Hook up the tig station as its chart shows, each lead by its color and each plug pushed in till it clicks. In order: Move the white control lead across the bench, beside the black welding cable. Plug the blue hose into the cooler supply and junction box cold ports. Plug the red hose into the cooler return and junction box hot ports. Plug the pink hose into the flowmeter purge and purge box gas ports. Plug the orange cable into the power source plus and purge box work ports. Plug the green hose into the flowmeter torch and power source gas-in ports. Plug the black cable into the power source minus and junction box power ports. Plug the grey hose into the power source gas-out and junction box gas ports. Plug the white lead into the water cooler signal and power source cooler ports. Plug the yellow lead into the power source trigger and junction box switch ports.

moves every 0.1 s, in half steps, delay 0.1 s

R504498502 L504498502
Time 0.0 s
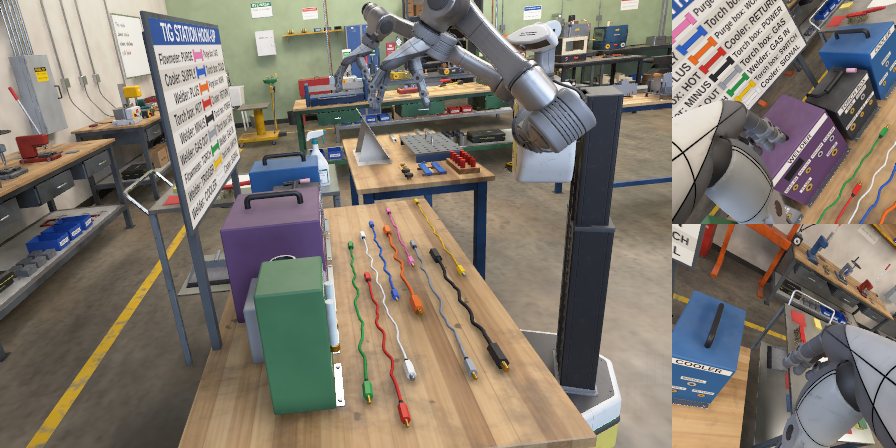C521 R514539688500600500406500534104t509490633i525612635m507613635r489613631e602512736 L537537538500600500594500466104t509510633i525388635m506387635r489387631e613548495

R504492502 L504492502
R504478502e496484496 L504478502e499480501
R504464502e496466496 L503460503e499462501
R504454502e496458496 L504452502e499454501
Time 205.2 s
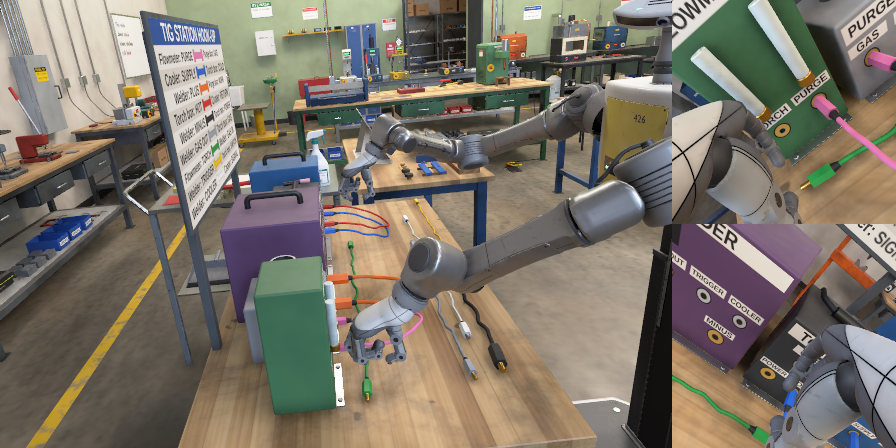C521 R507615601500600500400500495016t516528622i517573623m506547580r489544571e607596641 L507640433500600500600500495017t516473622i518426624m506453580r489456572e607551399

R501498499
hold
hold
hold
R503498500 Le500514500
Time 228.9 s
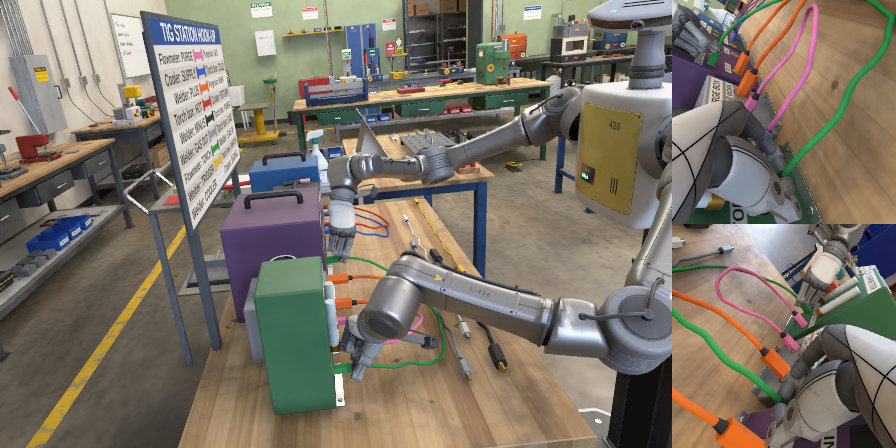C521 R492629523475597499504500400000t518539622i520559622m507548568r489546560e567594601 L496647437460592498505500400000t518458621i520439621m507451568r489454560e597605393

Rt504529485 L484494501t503473488
Rt504529485 Lt503473488
Rt503529485 L484496501t503473488
Rt503529485 Lt503473488
Rt503529485 Lt503473488
R486494500t503527486i505478485m500500501 Lt503475489i504522487r500500501
R487494501t501515493i502489493m500499504r500499504 L486496500t501487495i502511494m500501504r500501504
R490494501t499498498i499505499m500498508r500499507 L489496500t499505500i499496500m500500507r500503507
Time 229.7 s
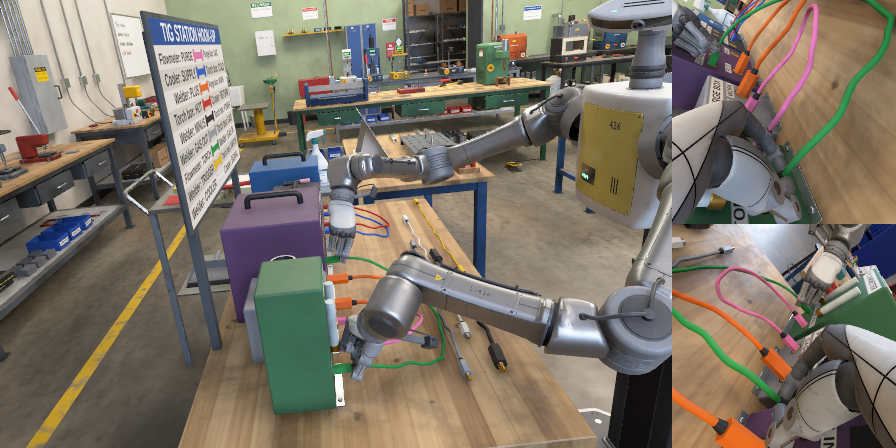C521 R492629523475597499505500400000t518539622i519559622m507548569r489546561e567594601 L496647437460591498505500400000t518459621i520439622m507452569r489454562e597605393

R494494500t498489500i498514501m500499508r500498509 L493498501t498513502i498488502m500501510r500501506
R500492500t498488500i498515502r500498507 L499496501t497515502i496487502m500501508r500501506
R507488502t498487502 L506490503t497516503m500501505r500501505
R515484505501500499500t498489502i500502501m500500504 L517484503t499507501i499498500
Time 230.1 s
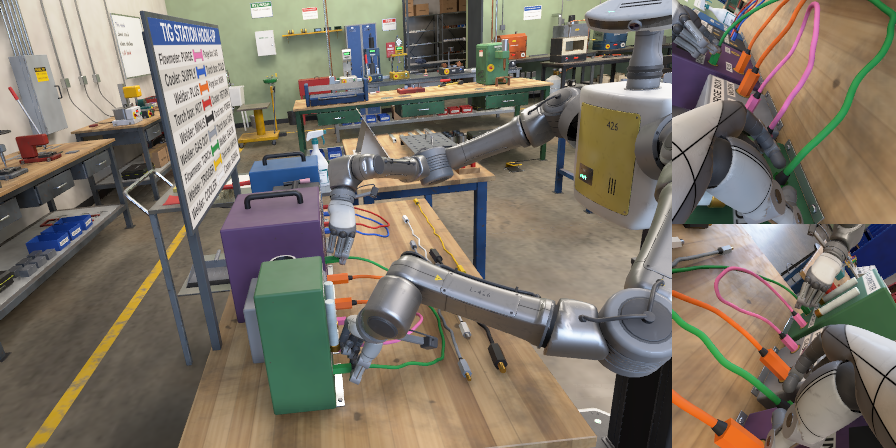C521 R492628522474597499504500400013t517531621i518573623m507547577r489543571e567595602 L495647437459591498505500400014t516471622i518427623m507453579r489456569e598605392

R528474504t500498500i500499500 L528472504t500500501
R535462503500502500500t500502500 L535458503500498500500t500497500i500501500
R538458503500508500500t501503500 L538448503501492499500
R537462504500514500500 L537440504503486497500
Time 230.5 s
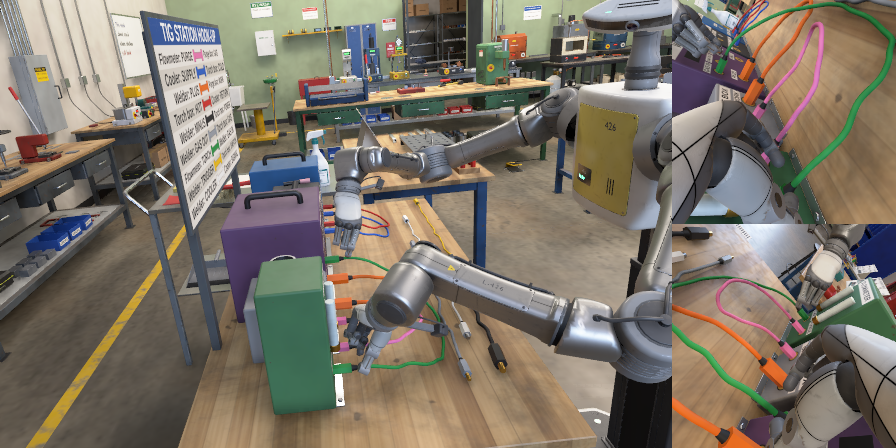C521 R497623523475597500503500400017t516526622i517574623m507547580r489543571e568594605 L500640437460591497507500400017t516473623i517426623m507453580r489457571e601604388

R534468504499522499500 L534436504503478497500
R532474502499530499500t500501500 L534434504503472497500
R531478501499534499500 L532432505504468496500
R528482501499534499500 L530432505504466496500
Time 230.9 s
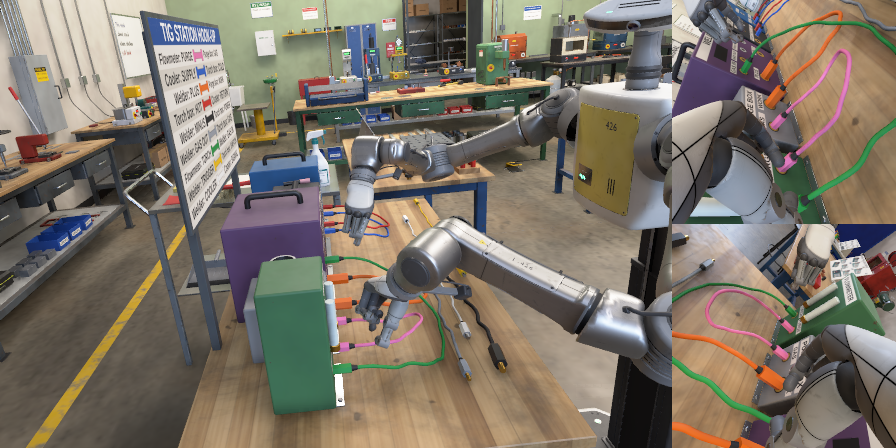C521 R505616523476597504481500402016t516528622i517573623m507547580r489543571e571595611 L509625437463592491528502404016t516472622i517426623m507453580r489457571e608600381

R525486501500532500500 L525440504504468496500
R521490502500526500500 L521452505503474497500
R516492502500518500500 L514466503501482499500
R511494500500510500500 L508478503501490499500
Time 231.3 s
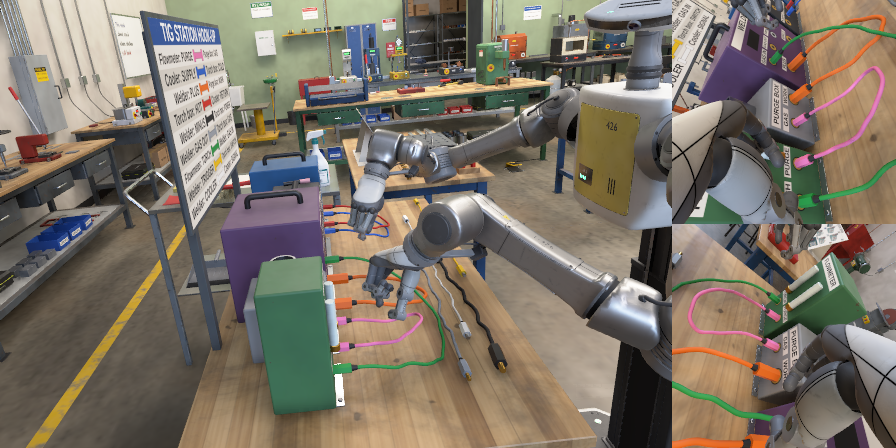C521 R509613524477597509462499408016t516528622i517573623m507547580r489543571e573597611 L513614437467593486546503411016t516472622i517426623m507453580r489457571e609598379

R506496500500504500500
hold
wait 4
R503498503
hold
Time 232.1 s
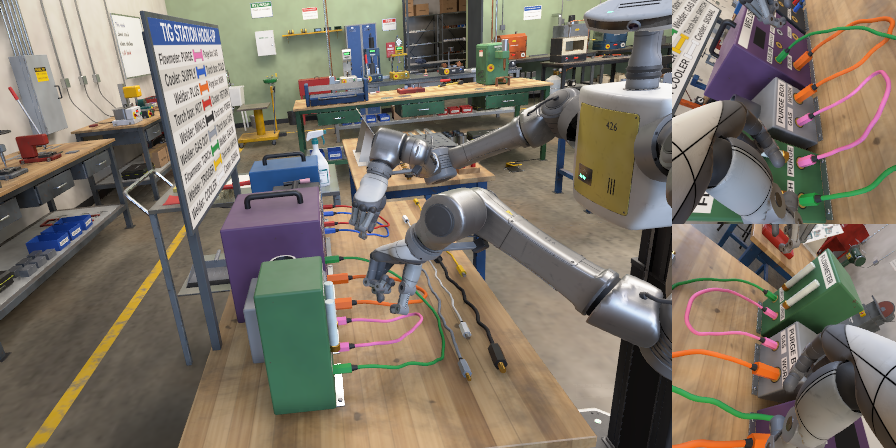C521 R510613523478597509460499408016t516528622i517573623m507547580r489543571e573597611 L514613438468594486548504412016t516472622i517426623m507453580r489457571e609598379

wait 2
Lt500502502i500497504m500500503
Lt498510508i499486510m499500517
Lt495524512i502472512m498481541
Lt494531508i507471506m499446548
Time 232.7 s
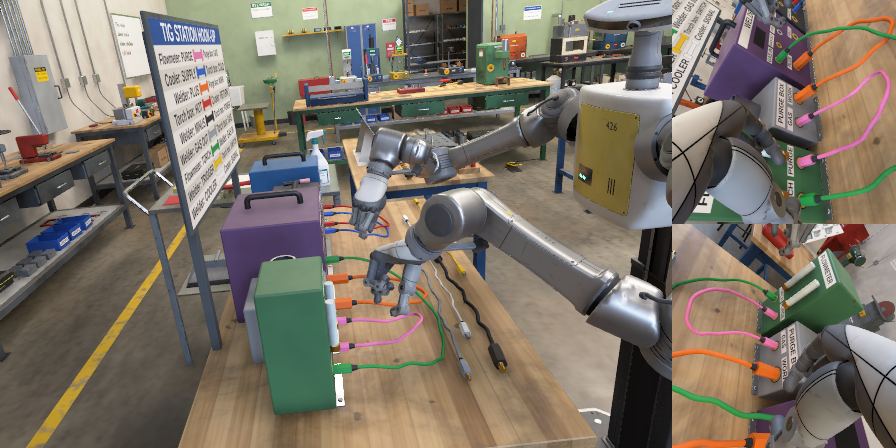C521 R510613523478597509460499408016t516528622i517573623m507547580r489543571e573597611 L513613438468594486548504412038t513484632i517408635m506451603r489457571e609598379

Lt496526501i505480500m500443533
Lt498514498i506490498m502458510
Li503496499m502481500
hold
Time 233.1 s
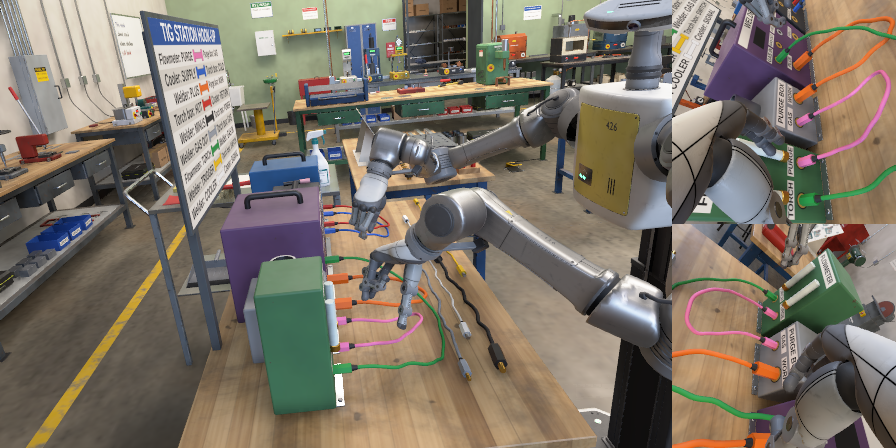C521 R510613523478597509460499408016t516528622i517573623m507547580r489543571e573597611 L513613438468594486548504412104t509510633i525388635m507390635r489457571e609598379

Lm500497500
Rt500498502i500503503m500500502
Rt498490509i499514510m499501517
Rt495476512i503527512m498519540
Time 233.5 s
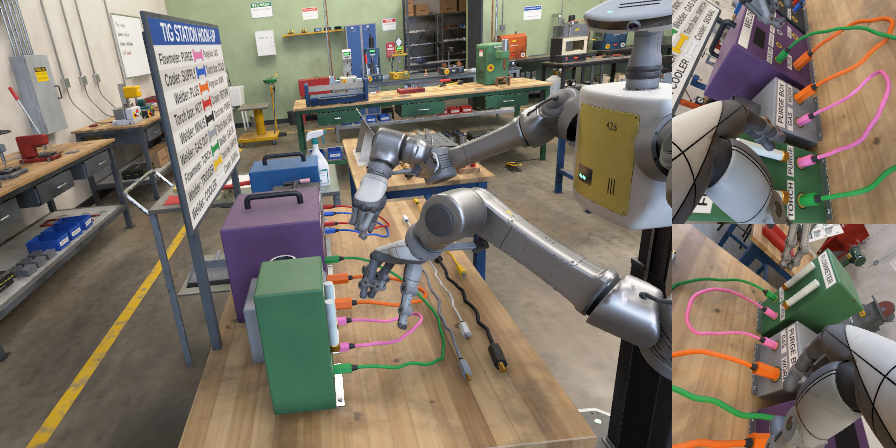C521 R510613523478597509460499408022t515524626i517580629m507546587r489543571e573597611 L513613438468594486548504412104t509510633i525388635m507387635r489457571e609598379

Rt494469508i506530507m499554549
Rt496474501i506518501m499556533
Ri506510499m502540510
Rm502519500
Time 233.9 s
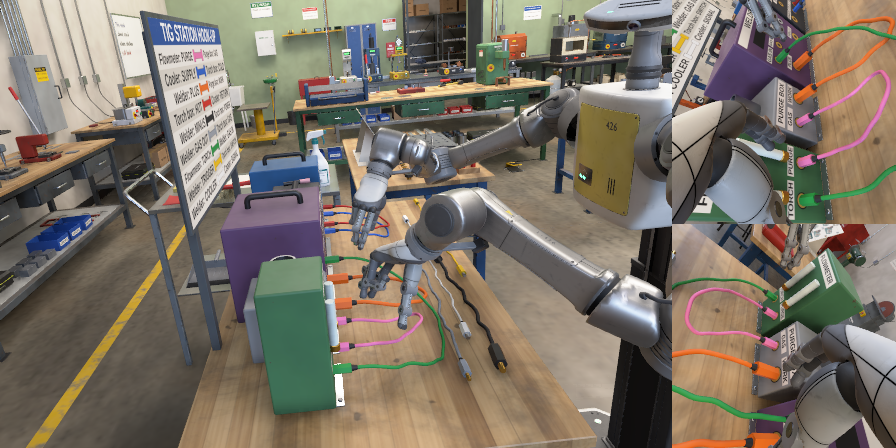C521 R510613523478597509460499408098t509492634i524609635m505604636r489543571e573597611 L513613438468594486548504412104t509510633i525388635m507387635r489457571e609598379

hold
Rt500499500i500501500
R503498503t500503501i500497501m500498500 Lt500497501i500503501m500501500
R505498506500504500500t501507501i500492501m500494500 L507498499500496500500t501494501i500508501m500505500
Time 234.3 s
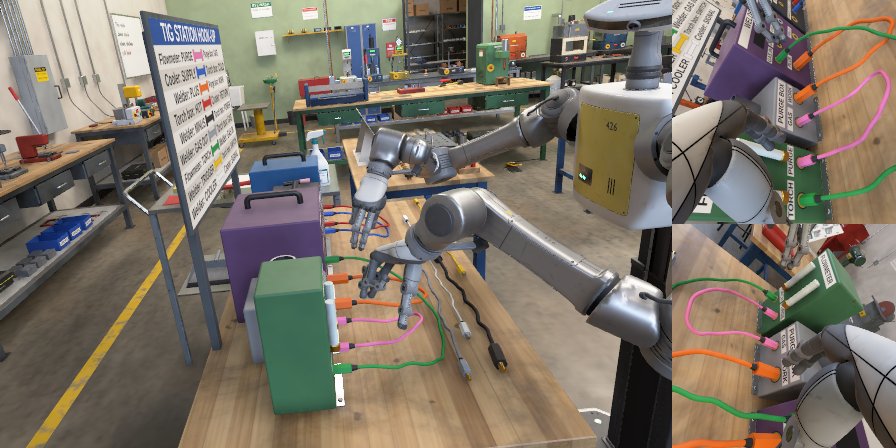C521 R510613523478597509460499408104t509490633i526613635m507612635r489543571e573597611 L513613438468594486548504412104t509510633i525388635m507387635r489457571e609598379

R508498509500508500500t502510500i500489500m500491500 L511496498501492499500t501491500i500510500m500508500
R514498515500514500500t502510500i500490500m500490500 L516496493501486499500t502490500i500510500m500510500
R521498519499522499500t501509500i500491500m500490500 L523496489501478499500t502491500i501509500m500510500
R525498523499528499500t501509500i500490500m500490500 L529496487503472497500t501491500i501510500m500510500
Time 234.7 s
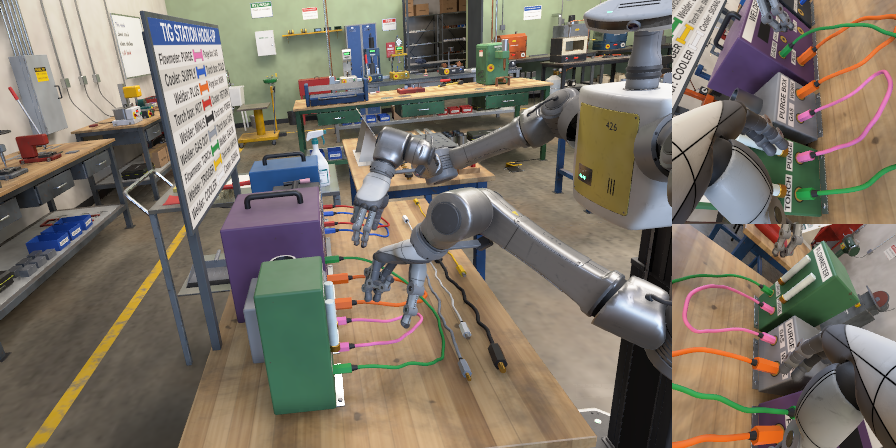C521 R512613526479597511452499412081t511502634i526599635m507601635r489543571e574598612 L516613436470594485555504416083t511498634i525400635m507397635r489457571e610598378

R526496528500532500500t502510500i500490500m500490500 L533496485503468497500t502490500i500511500m500510500
R529498531500536500500t502510500i500490500m500489500 L533498483502466496500t502490500i500511500m500511500
R529498531500536500500t502510500i500490500m500489500 L535498481502466496500t502490500i500510500m500511500
R529498531501536499500t502510500i500494500m500489500 L535496481504466496500t502490500i500505500m500511500
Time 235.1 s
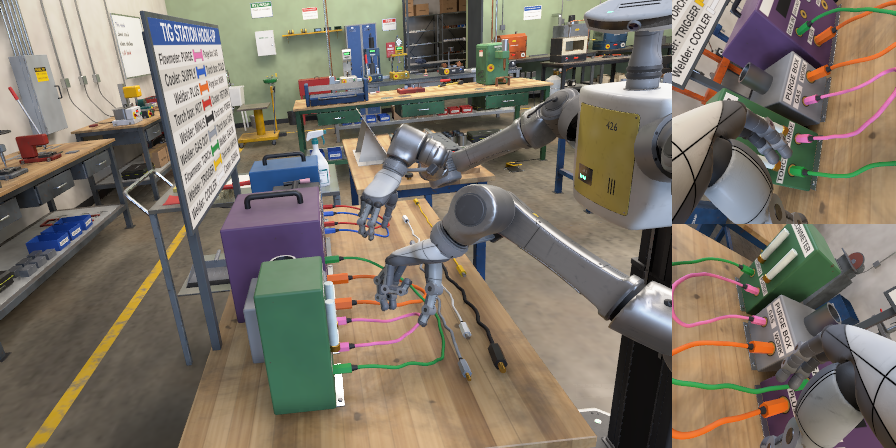C521 R518613532482597514432498427056t513515634i526586636m507587635r489543571e577601615 L523613432477595480573504432057t513486634i526415635m507411635r489457571e616600376

R529498531501536499500i500495500m500495500 L535496481504466496500t501492500i500505500m500505500
R529498531500536497500t500502500i500496500m500496500 L535496481502466496500t500498500i500504500m500505500
R529498531500534497500i500498500m500499500 L535496481502466496500t500501500i500501500m500501500
R529498531501534499500t501512498i499493499m500493499r500500498 L533496483502466496500t500493499i499504499m500505499r500499499
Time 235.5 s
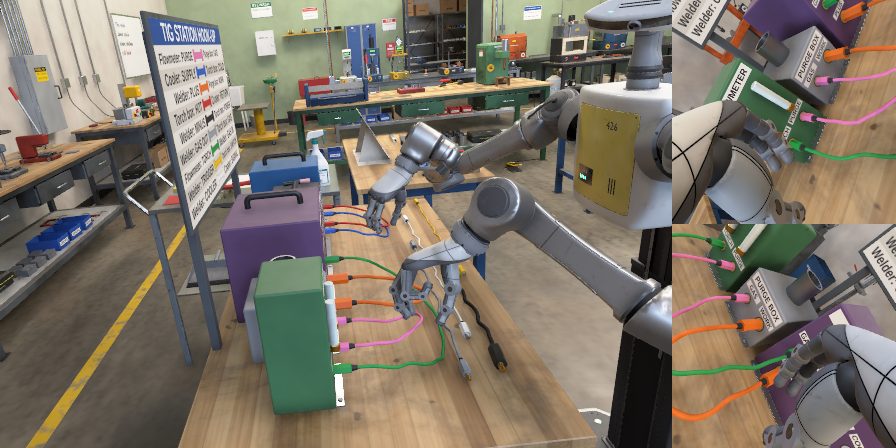C521 R524613539489598518414499450040t514522634i526579636m507578635r489543571e580605616 L531613427485597478590504456042t514479634i526421635m507420635r489457571e621603375

R529498531501536499500t500502500i500499500m500499500r500501500 L533498483502466496500t500501500i500501500m500501500r500499500
R529498531501536499500r500500501e498494504 L535498481502466496500t500499500
R529498531501536499500e495478515 L535496481503466494500r500500501
R525496529501532499500e492470518 L532496484502470496500m500501500
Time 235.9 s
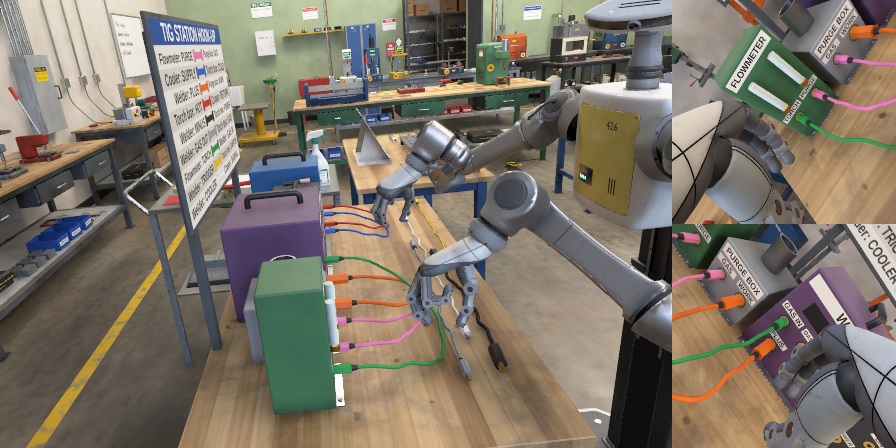C521 R530613545493598520404499472036t514525634i526577635m507577635r489543571e580605616 L538612423493597478597502478039t514477634i526422635m507422635r489456571e623604375

R522498523501526499500m500501500e491470517 L526496487502474496500m500501500
R518498519501520499500e493474512 L520496489500480497500
R512498513499514499500e495480510 L513498493500486497500
R507498507499508499500e497486506 L509498497
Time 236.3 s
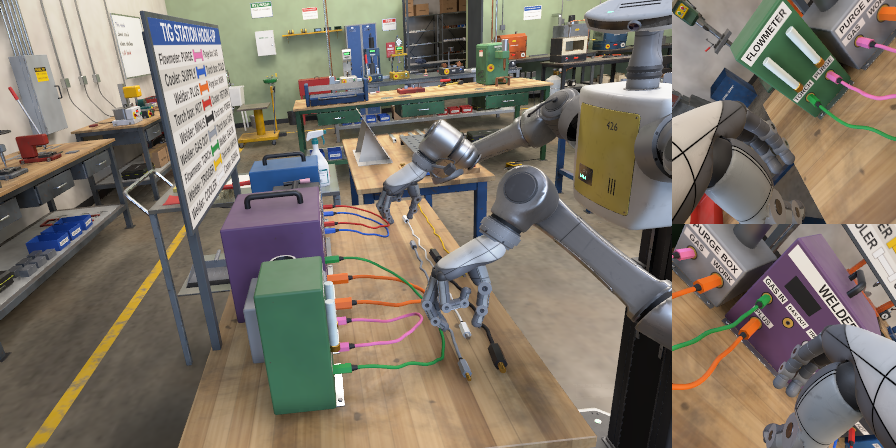C521 R534612549498598520400500491037t514524634i526577636m507578635r489543572e579599621 L543612419499598479600500497038t514476634i526422635m507423635r489456572e624605375

L504498502500498500500
hold
hold
hold
B496496500
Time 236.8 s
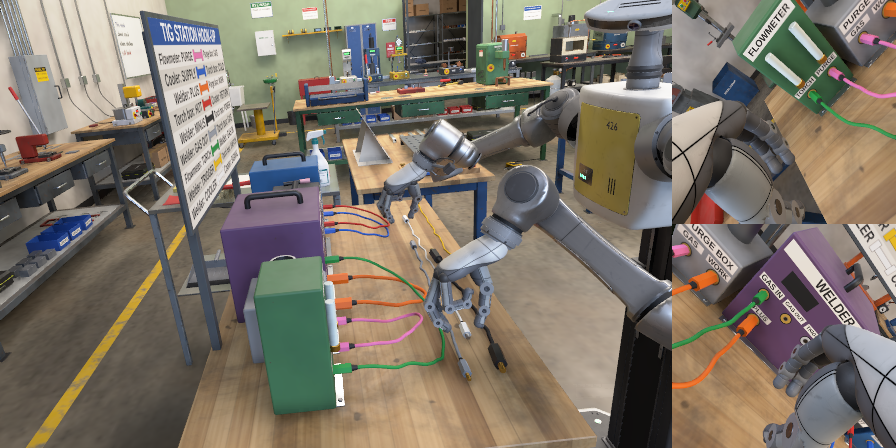C521 R534612550499598520400500492037t514524634i526577636m507578635r489543572e579598621 L543612419500598479600500498038t514476634i526422635m507423635r489456572e624605375

B487487500
B476476500
B467467499
B461462499
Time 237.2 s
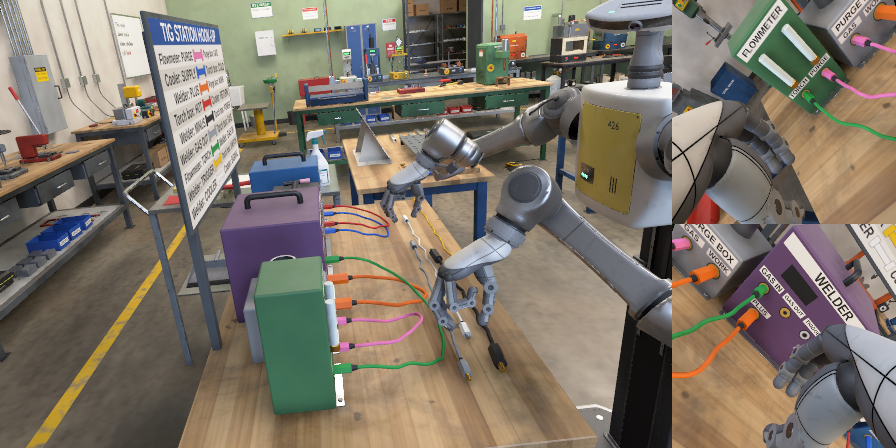C521 R539613554499598521400501492037t514524634i526578636m507578635r489543572e584598627 L547613424500598480600499498038t514476634i526422635m507423635r489456572e629605380

B459460499
B461462499
B467467499
B475475499
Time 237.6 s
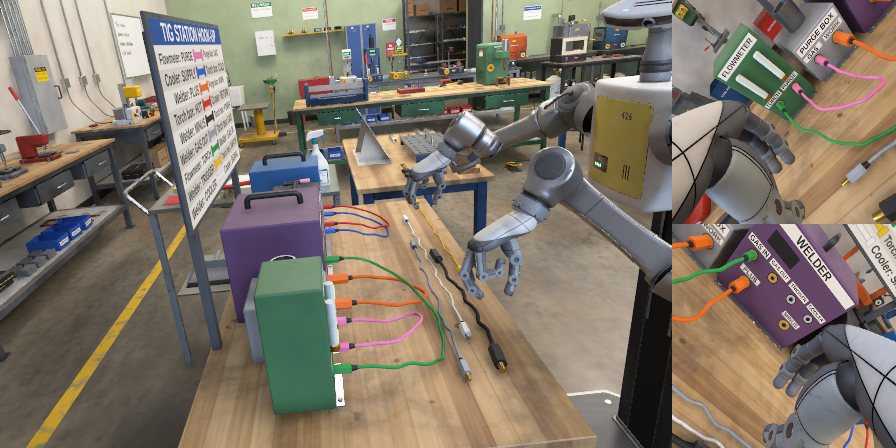C521 R558612576498598520400500492037t514524634i526577636m507578635r489543572e604598648 L567612446499598479600500497038t514476634i526422635m507423635r489456572e648605402

B484484500
hold
hold
hold
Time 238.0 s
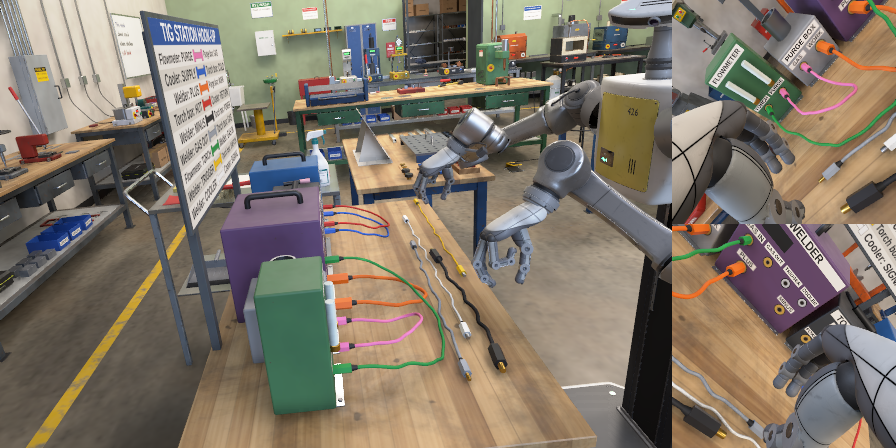C521 R563612582499598520400500492037t514524634i526578636m507578635r489543572e608598652 L571612452499598479600500497038t514476634i526422635m507423635r489456572e651605406

hold
hold
hold
hold
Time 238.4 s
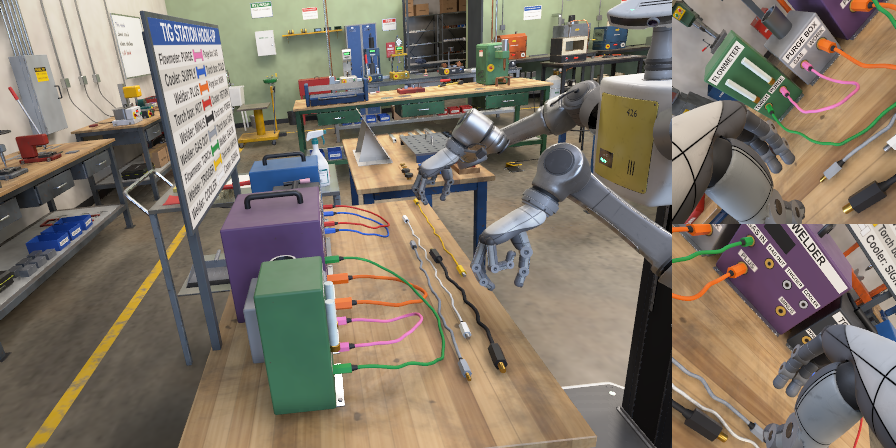C521 R563612581499598520400500492037t514524634i526578636m507578635r489543572e608598652 L571612451500598479600500497038t514476634i526422635m507423635r489456572e652605406

hold
hold
hold
R503512503e501490510 L503510503
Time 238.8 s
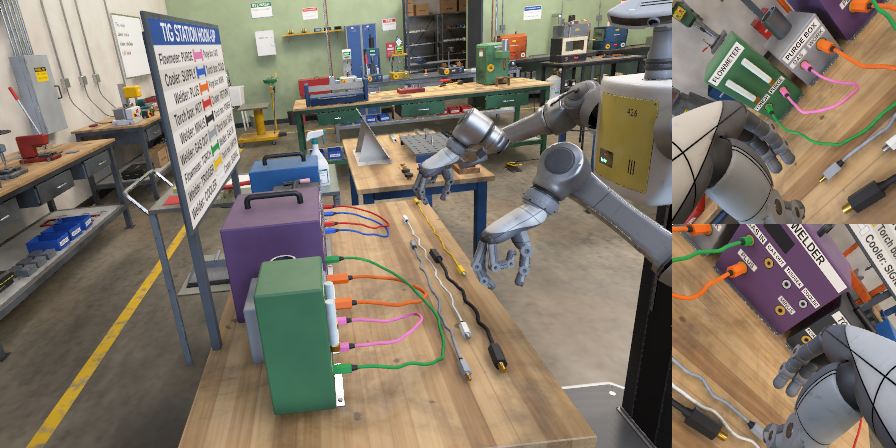C521 R563612581499598520400500492037t514524634i526578636m507578635r489543572e608598652 L571612451500598479600500497038t514476634i526422635m507423635r489456572e652605406

R503528503e505484520 L503528503
R503552503e514502517 L503552503
R503570503 L501572501
R501580504 L500582503
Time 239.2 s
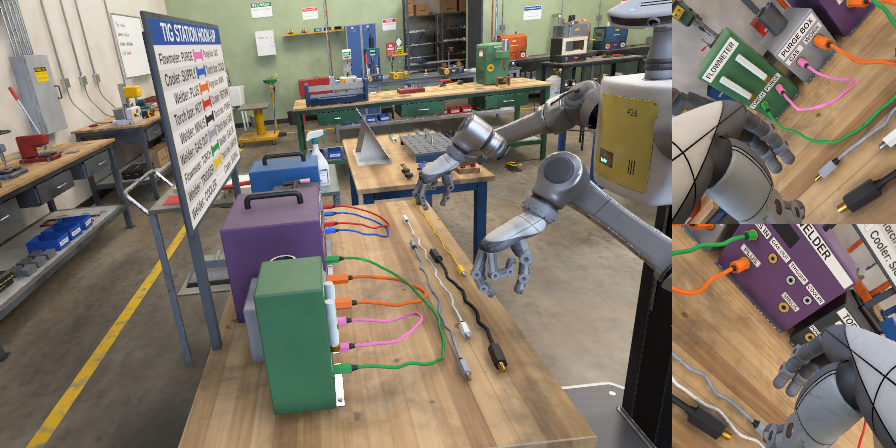C521 R563619581499598521400500492038t514524634i526578636m507578635r489543572e609597655 L571619451500598479600500497038t514476634i526422635m507423635r489456572e654608407

R501576504 L500578503
R503562503 L503560503
R504540502 L503538503
R503518500 L503518503
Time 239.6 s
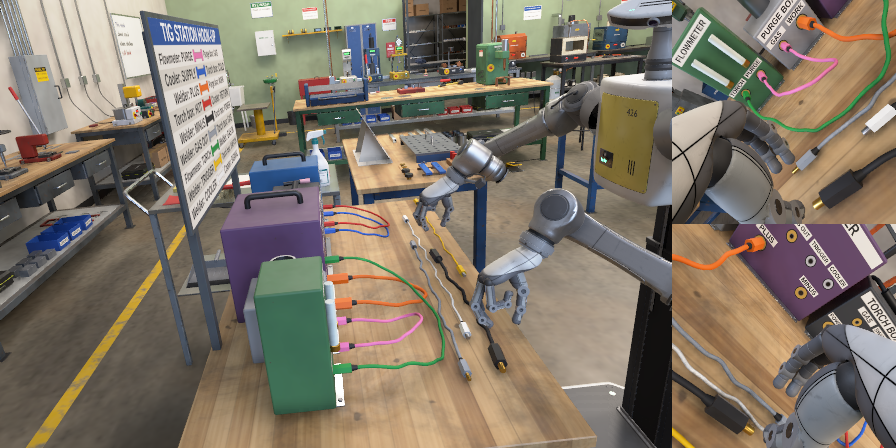C521 R563635582499598521400501492038t514524634i526578636m507578635r489543572e615605656 L571635451500598479600500497038t514476634i526422635m507423635r489456572e661615409

R501504501
R501500501501500501500
hold
hold
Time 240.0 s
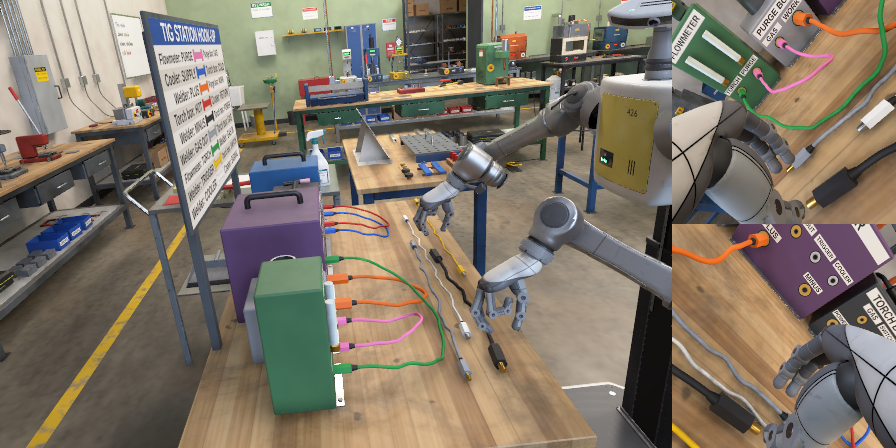C521 R563638581498598521400500492038t514524634i526578636m507578635r489543572e616606656 L571637451500598479600500497038t514476634i526422635m507423635r489456572e662617410

R504512493t500501500i500499500m500499500 L500514508500502500500t500499500i500501500
R506532483 L501532518501504501500t500496500i500502500m500502500r500500499
R508552476499498501500e506524483 L501552527501506501500t500499500i500501500m500501500
R511564471e509528480 L500566530500506500500
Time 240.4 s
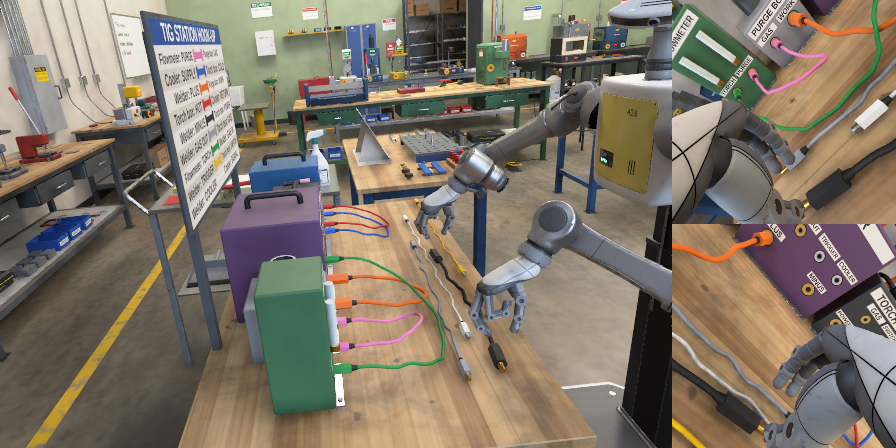C521 R563642579498598521400500492036t514525634i526577636m507577635r489543572e617609654 L570642454499598480600500495034t515474634i526423635m507424635r489456571e663620412

R508560479 L502562523500504500500m500499500
R505548490500498500500t500501500i500498500m500499500 L501548513t500499500i500502500m500501500r500500501
R503532497t501505500i500495500m500495500 L503532506t501496500i500505500m500505500
R501518499i500495500 L503520503i500505500
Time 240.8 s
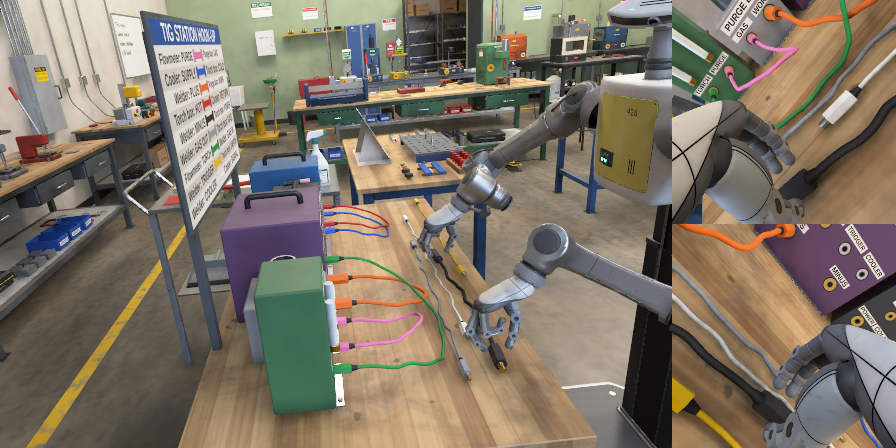C521 R564654575498598521400500491034t514525634i526575636m507576635r489543572e619614651 L570655458499598480600500493034t514474634i526425635m507424635r489456571e666625416

R500508500t501504500i500498500m500495500 L503512503t501496500i500505500m500505500
R499504501t501504500i500501500m500495500 L501504501t501497500i500505500m500505500
R497500500m500495500 Lt500501500i500505500m500505500
R497498500t500501500i500498500m500499500 Lt500495499i499503499m500502499r500500499
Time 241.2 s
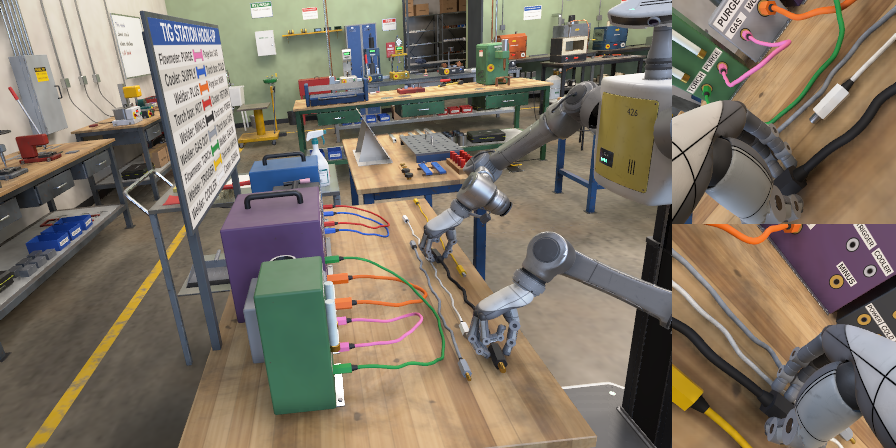C521 R564656575498598521400500490025t515530634i526572636m507570635r489543572e619615651 L570657458498598480600500493025t515471634i526430636m507430635r489456572e667625416

Rt501507498i500494499m500497499r500500498 Lt502483495i499506497m500505497r500500497
Rt501508498 Lt503472491i498510496m500509495
R501498501t501508498r500500497 L501496501t503472490i498512496m499511495r500500497
R501492501t500507498i499496499r500501498 L501492501t502473491i498513496m499512495r500500497
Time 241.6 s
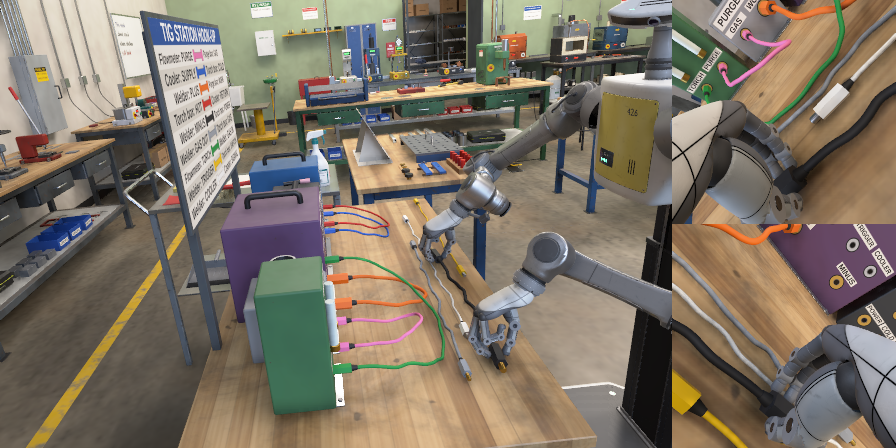C521 R563656575498598521400500490023t515531634i526570635m507569635r489543570e619615651 L570657458499598480600500493022t515469633i525431635m507431634r489456569e667625416

R501478501t500507498 L501478501t502474491r500500497
R501466501t500506499m500497499 L501466501499502501500t502474491r500500497
R501466501t500503500r500500499 L503464500t502474491i498514496m500512496r500500497
R501472501t500503500i500499500m500498499 L503470500500500500500t502474491r500499497
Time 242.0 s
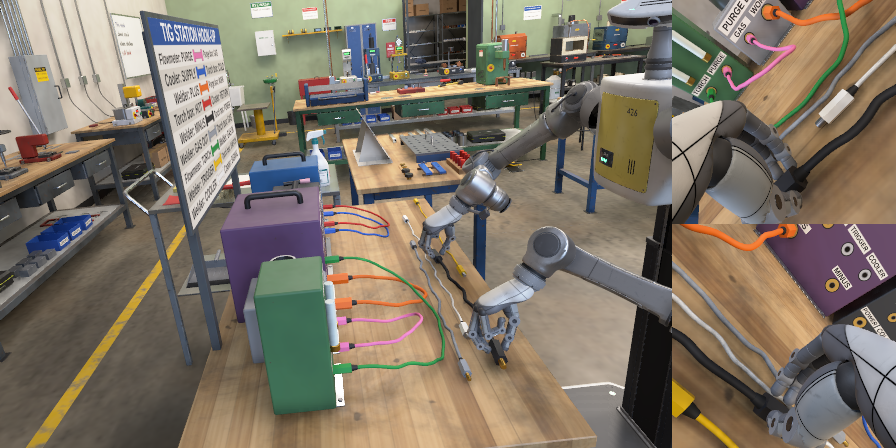C521 R563652575498598521400500490013t516537633i525567634m507567635r489544568e618613651 L570653458498598479600501492020t516468633i525432635m506432634r489456565e666624415

Rt499495502i501502501m500500501r500499504 L501482501t502474491r500499497
Rt500498501i501499501m500497501r500499504 Lt502474491
R501498501t500501501i500497501 Lt502474491r500499498
Rt501504500i500495500m500495500 Lt502474491
